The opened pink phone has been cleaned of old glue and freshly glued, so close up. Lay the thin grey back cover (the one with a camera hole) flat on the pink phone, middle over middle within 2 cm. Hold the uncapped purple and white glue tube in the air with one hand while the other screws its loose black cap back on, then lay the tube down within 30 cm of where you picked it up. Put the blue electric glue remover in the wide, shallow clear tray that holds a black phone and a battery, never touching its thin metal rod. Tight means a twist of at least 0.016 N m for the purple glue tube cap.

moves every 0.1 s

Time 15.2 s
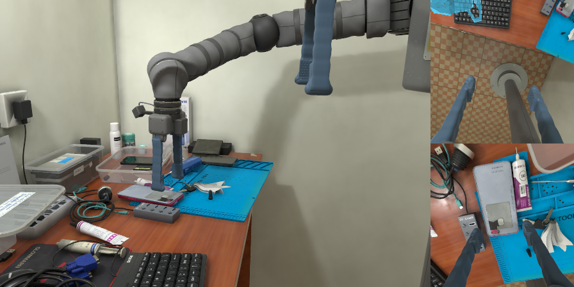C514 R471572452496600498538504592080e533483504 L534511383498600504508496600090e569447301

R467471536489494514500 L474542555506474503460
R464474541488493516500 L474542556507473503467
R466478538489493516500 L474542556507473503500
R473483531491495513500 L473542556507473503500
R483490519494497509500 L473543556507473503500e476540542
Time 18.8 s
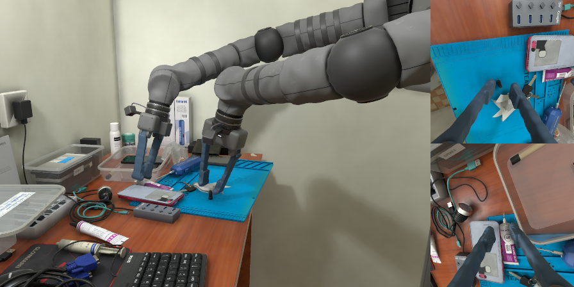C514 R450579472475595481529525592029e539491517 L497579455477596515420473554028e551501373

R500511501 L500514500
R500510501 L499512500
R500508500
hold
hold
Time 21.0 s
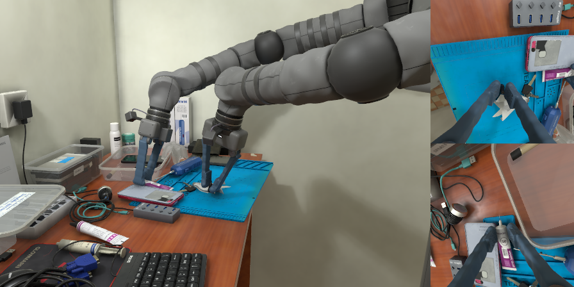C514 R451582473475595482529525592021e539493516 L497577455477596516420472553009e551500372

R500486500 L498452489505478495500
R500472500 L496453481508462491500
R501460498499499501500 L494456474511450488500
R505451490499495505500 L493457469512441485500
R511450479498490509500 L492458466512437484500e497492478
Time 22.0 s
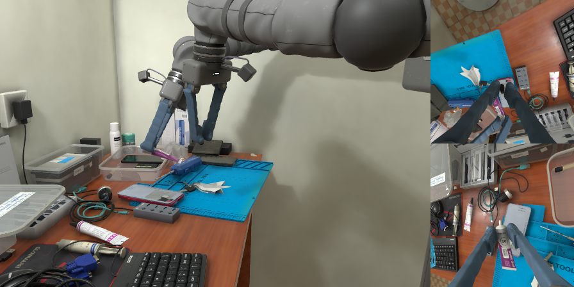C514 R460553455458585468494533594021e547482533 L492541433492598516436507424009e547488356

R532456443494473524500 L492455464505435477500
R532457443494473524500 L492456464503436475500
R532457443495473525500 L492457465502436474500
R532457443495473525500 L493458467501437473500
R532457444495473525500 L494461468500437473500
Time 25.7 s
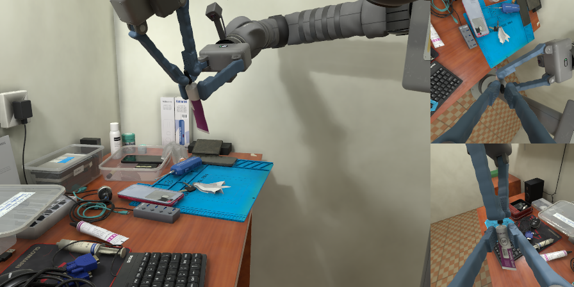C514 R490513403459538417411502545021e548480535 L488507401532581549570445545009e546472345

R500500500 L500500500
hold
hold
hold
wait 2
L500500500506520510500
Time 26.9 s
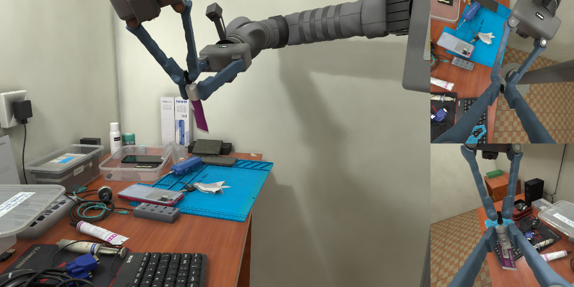C514 R490513403459537417411502545021e548480535 L488507401534583544593478470009e545467349

L500500500520563534500
L499500500519563534500
L499500500519563534500
L499500500519563533500e502500488
L500500500520563533500e502503485
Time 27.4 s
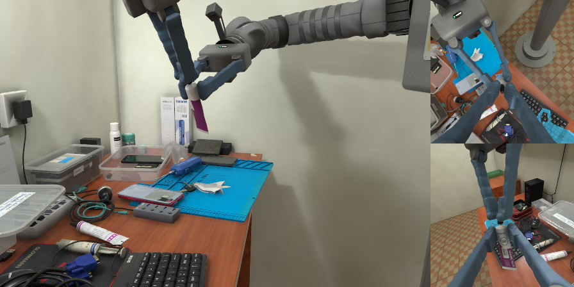C514 R490513403459537417411502545021e548480535 L488507401529588538534528410009e546464347

L500500500520563533500
L500500500520563533500
L499500500520563534500
L499500500520563534500
L500500500520563534500
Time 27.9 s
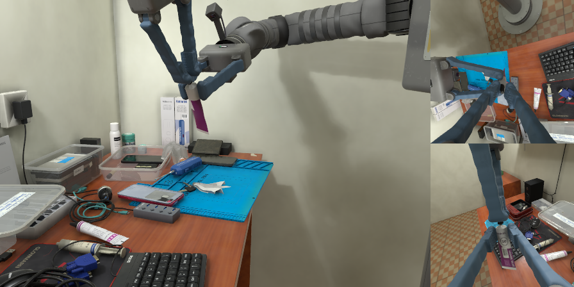C514 R490513403459537417411502545021e548480535 L488507401522589540441545433009e547466339

L500500500520563533500
L500500500520563533500
L500500500520563533500e503506489
L500500500520563534500e502506491
L500500500520562534500e502505493
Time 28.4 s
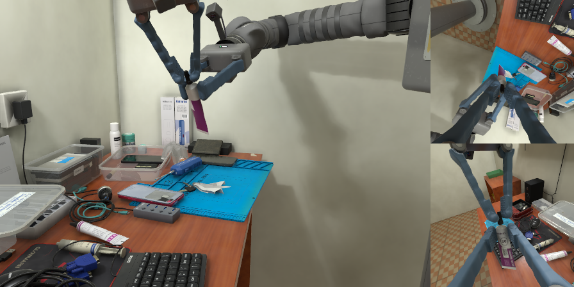C514 R490513403459537417411502545021e548480534 L488507401520586547402513517009e548467333

L500500500520562534500e501502496
L500500500520563534500
L500500500518560532500
L500500500513544524500
hold
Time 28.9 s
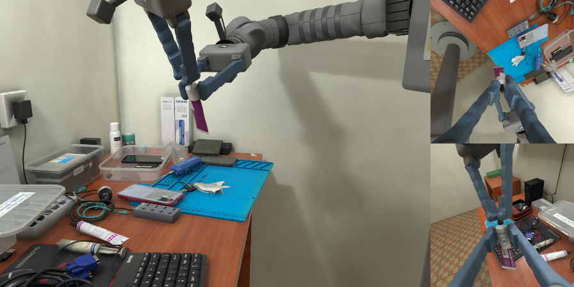C514 R490513403459537417411502545021e548480534 L488507401523583551446467577009e548467333

hold
hold
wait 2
R500500500500500500490 L500500500501500500509
hold
hold
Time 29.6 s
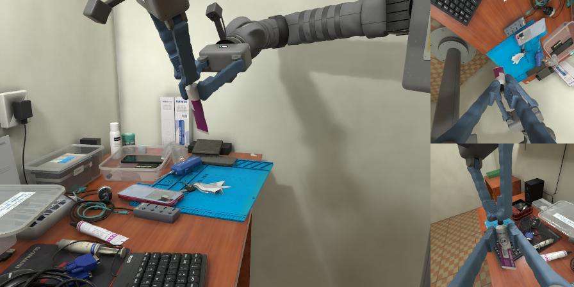C514 R490513403459537417411502545021e548480535 L488507401523582552451464579009e548467333

hold
hold
hold
L499500500496489494500
L499500500489470483500
L500500500483451472500
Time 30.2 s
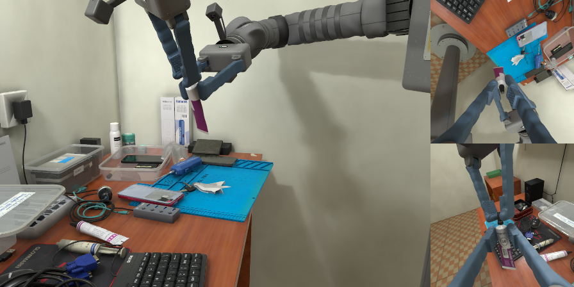C514 R490513403459537417411502545020e548480535 L488507401522583551441470575018e548467333

L500500500479439465500
L500500500478434463500e498500508
L500500500478433462500
L500500500478433462500
L500500499479432461500
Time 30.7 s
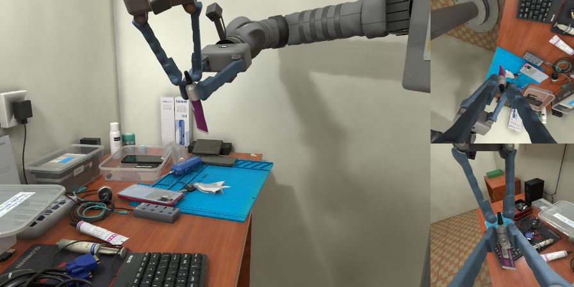C514 R490513403459537417411502545020e548480535 L488507401523586546403525501018e548467336

L500500500479432461500
L500500500480432462500
L500500500480432462500
L500499500481432463500e499507504
L500500500480431463500e499509503
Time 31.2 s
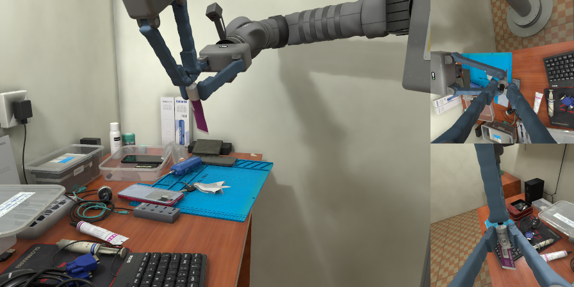C514 R490513403459537417411502545020e548480535 L488507401526585545467552421018e547467340

L500500500480431463500
L500501500479431463500
L500500500479432463500
L500500500478432463500
L501500500478432463500
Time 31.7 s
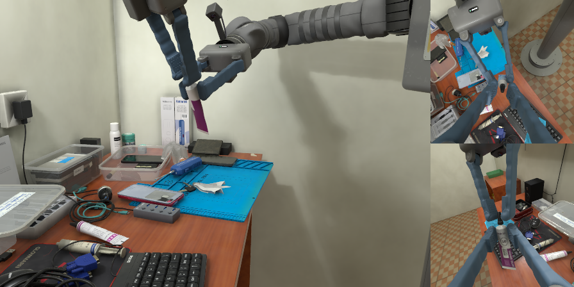C514 R490513403459537417411502545020e548480535 L488507401527585546567518428018e547469341

L501500500478432463500
L500500500478432464500e499509503
L500500500479432464500
L500500501479431464500
L500500500479431463500
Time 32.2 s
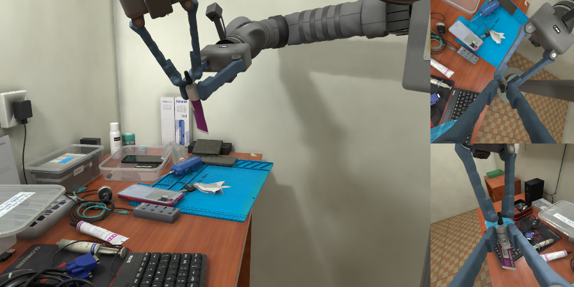C514 R490513403459537417411502545020e548480535 L488507401526585546592464515018e546473342

L500500500479431463500
L500500500482443469489
L500501500488463480500
hold
L500500500
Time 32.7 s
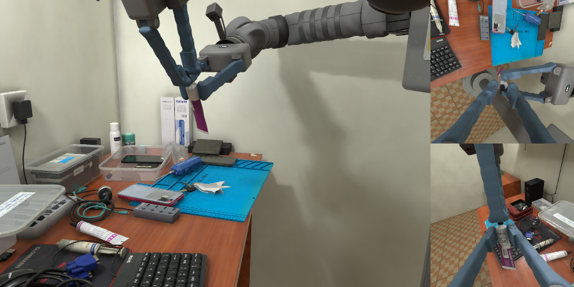C514 R490513403459537417411502545020e548480535 L488507401526585545542448574018e546474343

hold
hold
hold
hold
L500500500504511506500
L500500500510531516500
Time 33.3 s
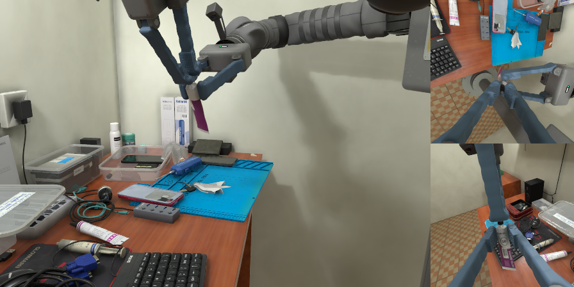C514 R490513403459537417411502545020e548480535 L488507401526585546546447572010e546474343

R500500500 L500500500516549526500
L500500500519561532500
L500500500520565535500
L500500500520566536500
L500500500521566536500
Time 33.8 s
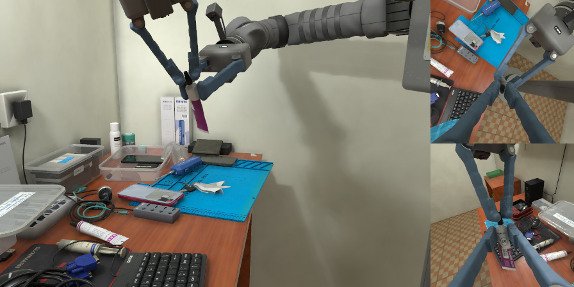C514 R490513403459537417411502545020e548480535 L488507401527585546596472497010e546471341

L500500500521566535500
L500500500521566536500
L500500500521566536500
L500500500521567536500
L500500500521567536500
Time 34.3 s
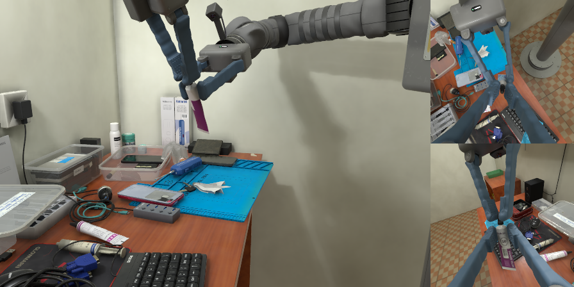C514 R490513403459537417411502545020e548480535 L488507401527585546554526420010e547468340

L500500500520566536500
L500500500521566536500
L500500500521566536500
L500500500521567536500e500498500
L500500500521567536500
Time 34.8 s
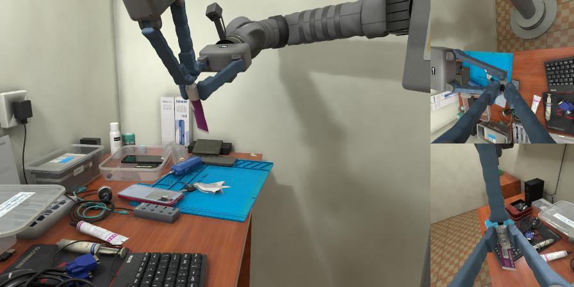C514 R490513403459537417411502545020e548480535 L489507401527585546455553428010e547466339

L500500500521567536500
L499500500521566536500
L500500500521566536500
L500500500517555530500
L500500500511536519500
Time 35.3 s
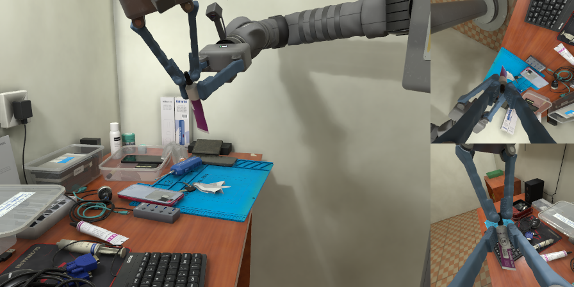C514 R490513403459537417411502545020e548480535 L489507401526585546404526507009e547465339

hold
L500500500502506503500
hold
hold
L500499500502506503500
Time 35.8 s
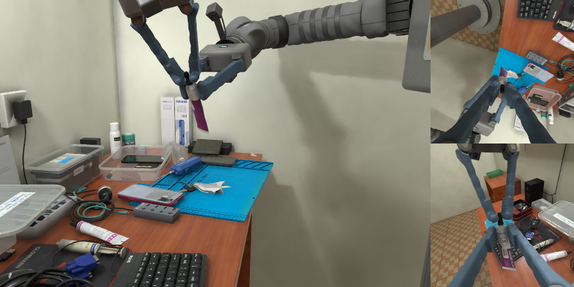C514 R490513403459537417411502545020e548480535 L489507401527585546404521517009e547464339

L500499500504512507500
L500499500505517509500
L500500500506519511500
L500500500506520511500
R500500500 L500500500500499500500
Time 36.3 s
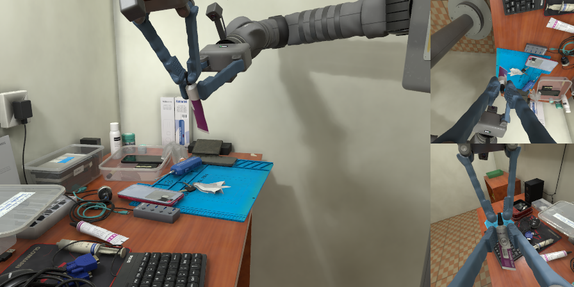C514 R490513403459537417411502545020e548480535 L489507401526585546408507540010e547464339

L500500500498493496500
hold
hold
hold
L500500500501506503500
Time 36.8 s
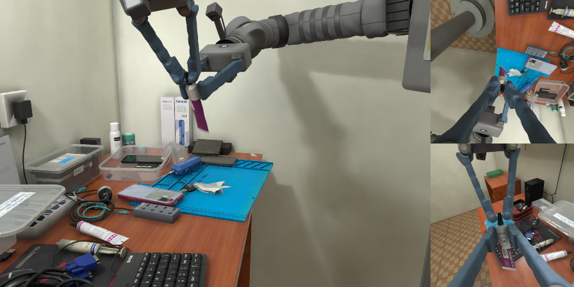C514 R490513403459537417411502545020e548480535 L489507401526585546406512532010e547464339

L500500500503512506500
L500500500505517509500
L500500500499498499500
L500500500498492496500
hold
